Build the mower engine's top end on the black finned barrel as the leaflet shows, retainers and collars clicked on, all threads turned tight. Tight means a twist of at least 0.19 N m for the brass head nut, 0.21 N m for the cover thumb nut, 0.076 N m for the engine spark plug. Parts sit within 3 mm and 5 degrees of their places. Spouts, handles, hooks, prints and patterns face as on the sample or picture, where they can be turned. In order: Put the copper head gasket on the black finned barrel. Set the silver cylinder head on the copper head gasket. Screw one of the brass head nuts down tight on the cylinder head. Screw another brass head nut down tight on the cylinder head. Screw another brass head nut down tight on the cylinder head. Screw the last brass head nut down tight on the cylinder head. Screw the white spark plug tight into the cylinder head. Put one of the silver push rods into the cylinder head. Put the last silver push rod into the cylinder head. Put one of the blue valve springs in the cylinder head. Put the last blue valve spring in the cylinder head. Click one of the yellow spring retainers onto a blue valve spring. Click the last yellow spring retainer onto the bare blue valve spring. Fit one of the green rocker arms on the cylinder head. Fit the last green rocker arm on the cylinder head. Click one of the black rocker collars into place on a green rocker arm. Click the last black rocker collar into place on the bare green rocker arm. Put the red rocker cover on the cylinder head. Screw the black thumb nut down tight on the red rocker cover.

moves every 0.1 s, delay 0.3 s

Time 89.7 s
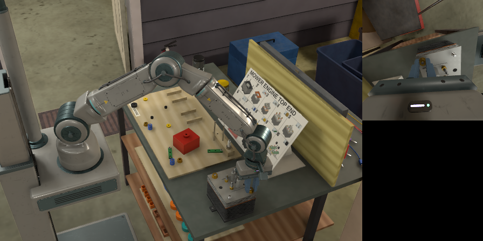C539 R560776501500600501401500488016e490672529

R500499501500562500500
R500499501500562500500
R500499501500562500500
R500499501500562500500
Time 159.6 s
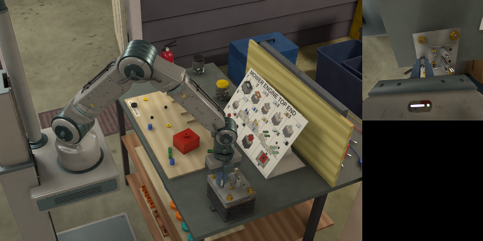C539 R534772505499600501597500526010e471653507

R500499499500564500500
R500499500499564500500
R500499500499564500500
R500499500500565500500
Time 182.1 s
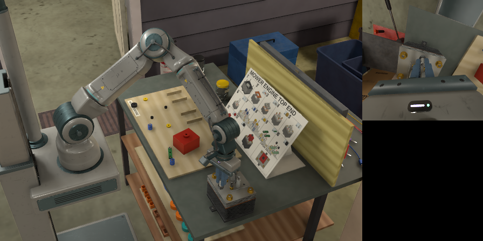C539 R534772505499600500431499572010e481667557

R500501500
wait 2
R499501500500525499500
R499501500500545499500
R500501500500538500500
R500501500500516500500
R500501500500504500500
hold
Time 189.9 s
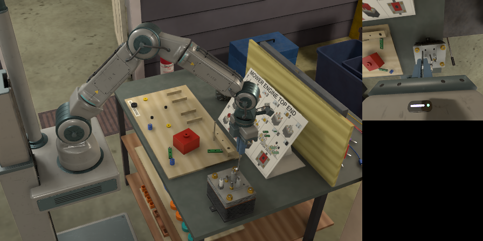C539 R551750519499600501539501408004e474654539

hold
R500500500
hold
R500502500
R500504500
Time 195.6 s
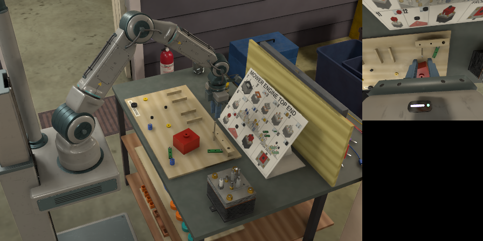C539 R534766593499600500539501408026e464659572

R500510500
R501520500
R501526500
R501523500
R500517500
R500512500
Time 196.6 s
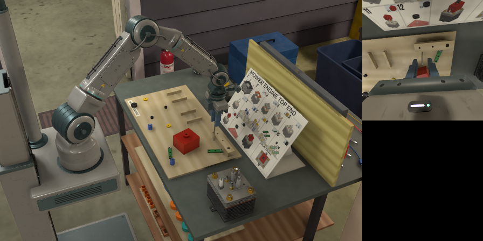C539 R534777593499600501539501408026e468664574

hold
R500500500500500500474
hold
hold
hold
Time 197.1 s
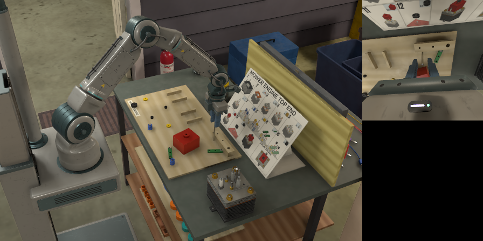C539 R534778593499600501539501408026e468664575

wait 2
R500497500
R500492500
R500480499
R503470497
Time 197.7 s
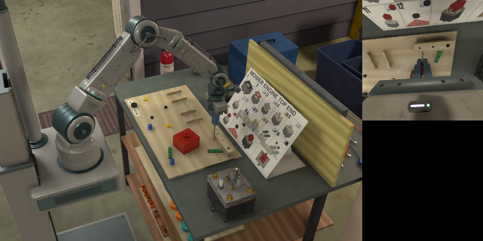C539 R534777593499600501539501408004e468664575

R514464486
R525465473
R533471460
R534477454
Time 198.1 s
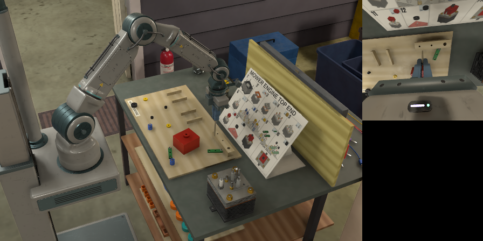C539 R535769592499600501539501408004e466661573

R531483450e516503479
R528486448
R524488445
R520489442
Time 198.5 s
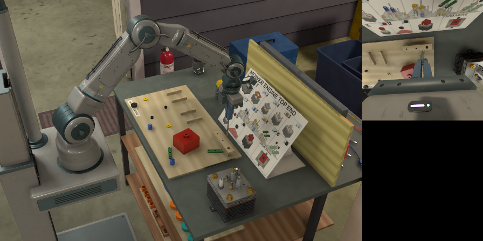C539 R547758577499600501539501408004e470659565

R515491441
R511492441
R507494440
R503495439
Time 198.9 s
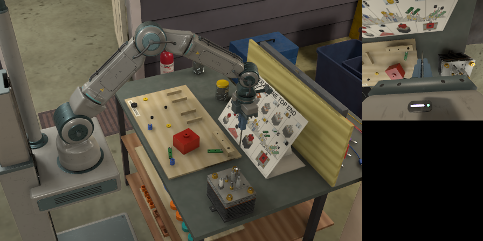C539 R557753554499600501539501408004e476660555

R497496439
R493498441e501496477
R490501448
R489503458
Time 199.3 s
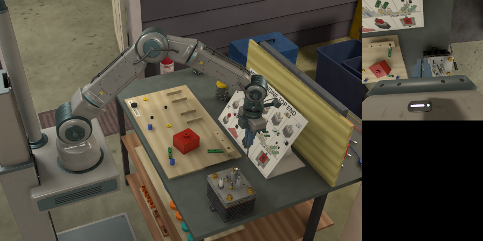C539 R559751530499600501539501408004e479660544

R492503473
R495503486
R498503496
hold
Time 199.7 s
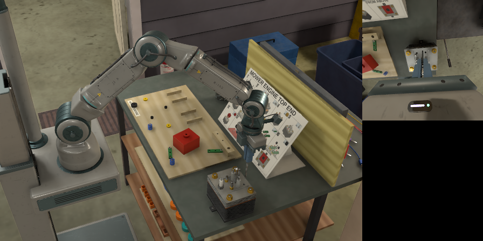C539 R555751511500600501539501408004e479658535

hold
R500499500
hold
hold
R500503500
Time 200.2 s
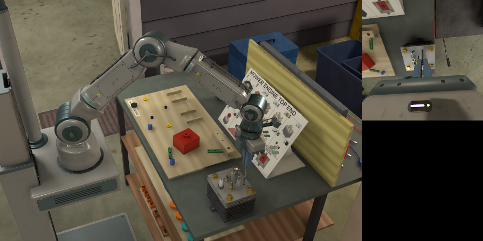C539 R555752509500600501539501408004e479658533

R500506500
R500507500
R500506500
R500506501
R500506501
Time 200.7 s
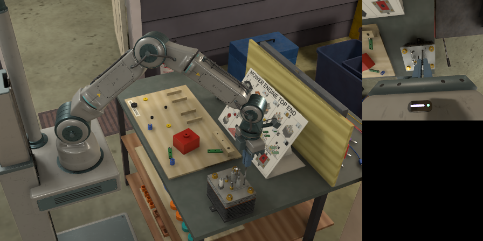C539 R555753509500600501539501408004e479658533

R500504500
hold
hold
hold
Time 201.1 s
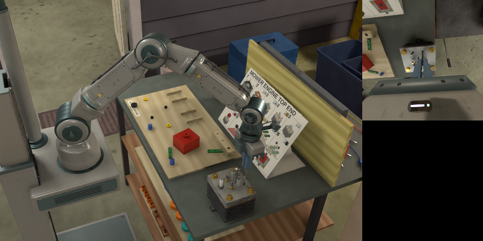C539 R555756509500600501539501408004e480659533

R500510500
R500521500
R500531500
R500531500
R499526500
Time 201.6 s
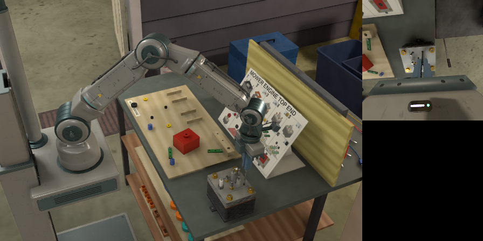C539 R555757509500600501539501408004e480660533

R500518500
R500509500
hold
R500500500
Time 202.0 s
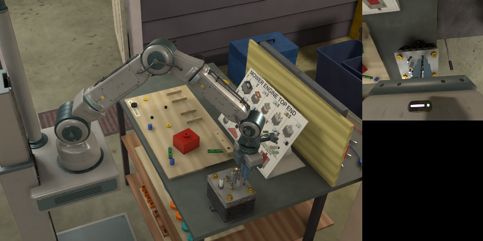C539 R555769509499600501539501408004e484664533

hold
hold
R500500500500500500510
R500500500500500500508
hold
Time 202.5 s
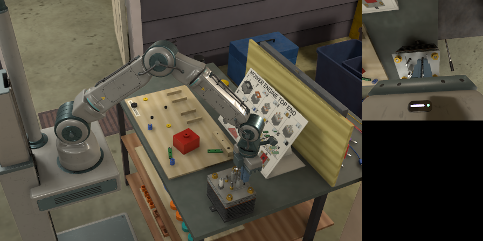C539 R555772509500600501539501408004e485665533

hold
hold
hold
R500496500
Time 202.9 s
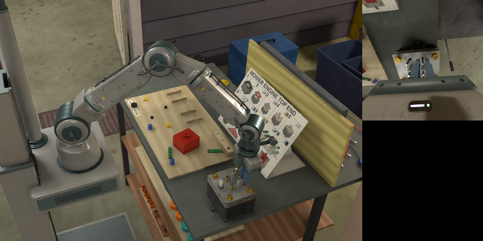C539 R555772509500600501539501408012e485665533

R500491500
R499478501
R497466504
R489457513
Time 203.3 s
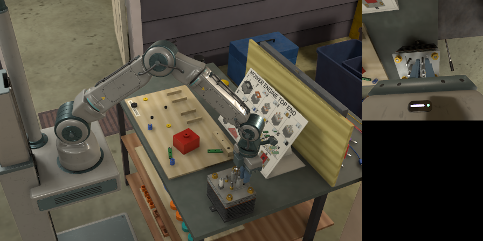C539 R555771509500600501539501408012e485665533

R479456525500500500524e469470516
R469465536e463468521
R463476543
R460488547
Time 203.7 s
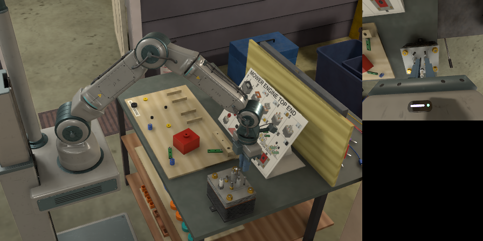C539 R552757512500600501539501408012e480659534

R459495548
R458502549
R458505548
R459508548
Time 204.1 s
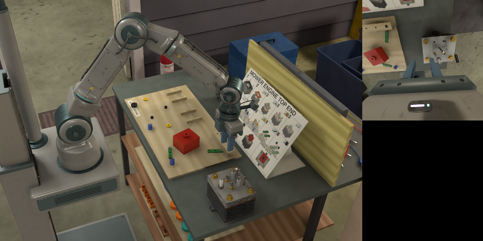C539 R537748529500600501539501408036e464647542

R459510548
R460513548
R460515547
R460516547
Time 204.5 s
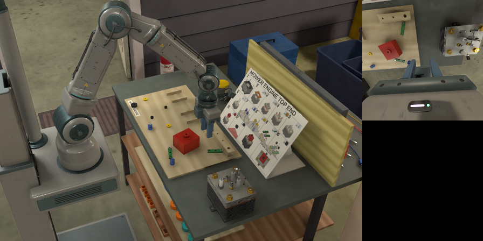C539 R520751548500600501539501408036e451640547

R460517546
R461518546
R461520546
R461522546e490505525
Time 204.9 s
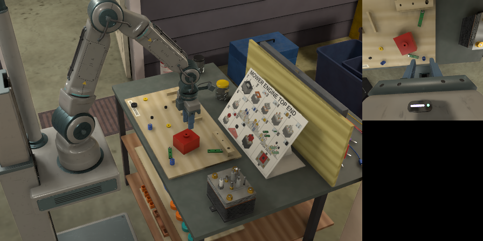C539 R504757567500600500539500408036e443638551

R461523545
R462525544
R463526544
R464528543
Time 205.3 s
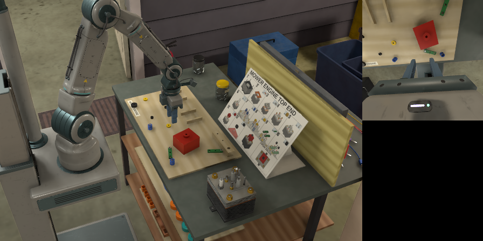C539 R488765585500600500539500408036e439638559

R465530541
R470531534
R477528526
R487521515
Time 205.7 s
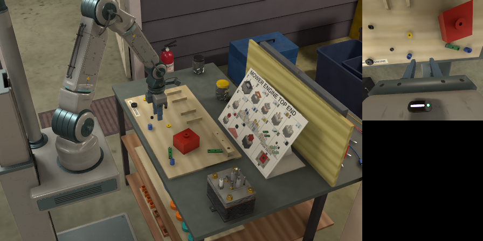C539 R473776602499600500539500408036e436643571

R495513507
hold
R500501500
hold
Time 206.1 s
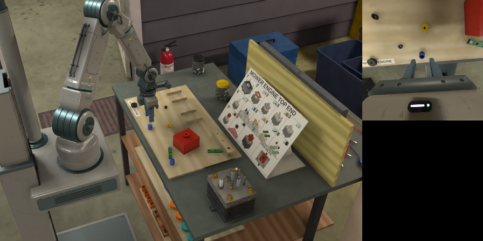C539 R465786611499600500539500408036e435650583

hold
hold
R500509500
R500517500
R500522500
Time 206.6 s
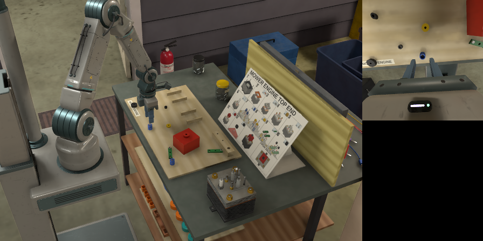C539 R465787612499600500539500408036e435651584

R500520500
R500516499
R501511500
hold
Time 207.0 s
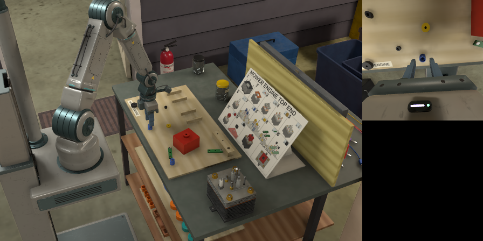C539 R465792612499600500539500408036e438654586

hold
hold
R500500499500500500480
hold
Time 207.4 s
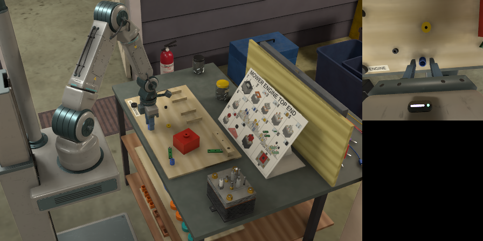C539 R465797612499600500539500408036e441657589

hold
R500500500
R500500500500500500496
hold
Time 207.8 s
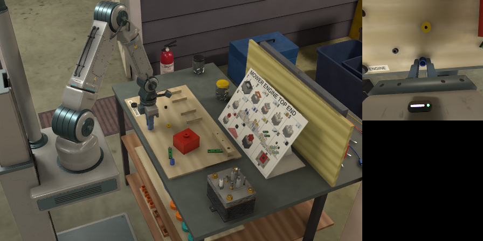C539 R465797612499600500539500408019e441657589

hold
R500496500
R501491499
R505480493
R511471485
R520467472500502500500
R528468462500503500500
R533472455500504500500
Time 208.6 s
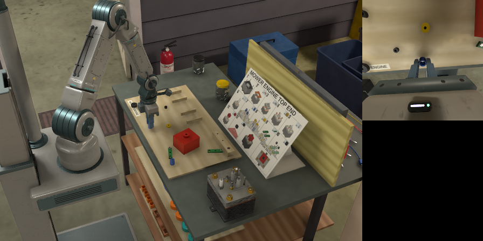C539 R466794611499600500539500408019e440655586

R535476453499504500500
R535480452499504500500e508489472
R536482451499504500500e509492475
R536484451500505500500e511494475
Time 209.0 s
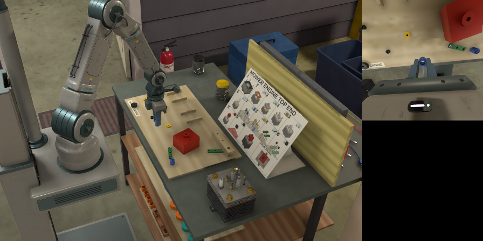C539 R476781597500600501536501407019e441645573

R537485451500505500500
R537487451500505500500
R537488450499505500500
R537489449499505500500
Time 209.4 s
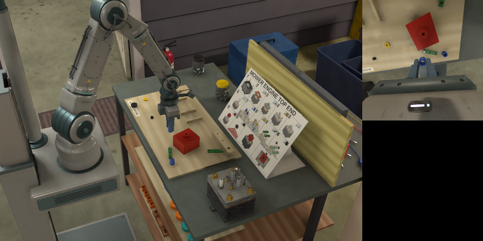C539 R490773578499600500530501405019e445642562

R537489450500504500500
R537490450500504500500
R537491450500504499500
R538492450500504499500
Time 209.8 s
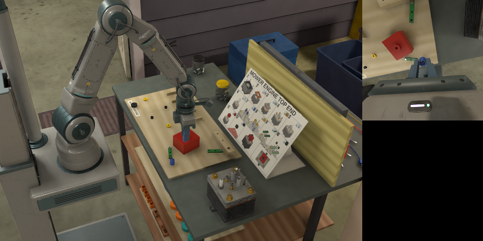C539 R507768556499600500523500403019e453642551

R537493450500504500500
R538494449500504500500e526514486
R537496451e526516486
R532498456e524516485
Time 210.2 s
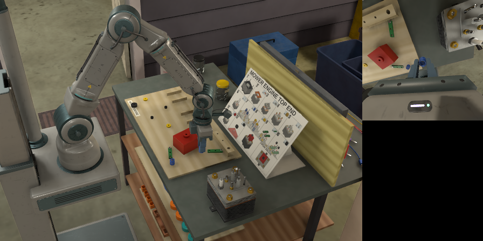C539 R520765539499600501519501402019e459644545

R526500464499501500500e520514485
R517502476e514510489
R510503488e508507494
R504502496e503503498
